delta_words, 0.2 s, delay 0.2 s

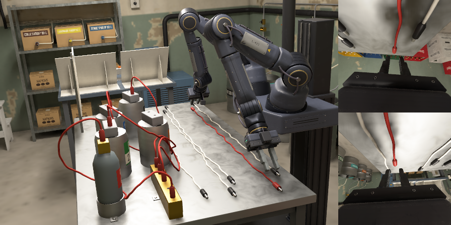R 101 585 1960, -17 71 68, -97 0 -25, 25. L 306 585 1134, 17 71 -69, 97 0 24, 25. Base. Camera 1447, -2 31 95, 100 7 0

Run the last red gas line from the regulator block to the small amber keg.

R left 6 down 35 away 23 tipaway 0 L right 7 down 36 near 23 cw 1 B500500500
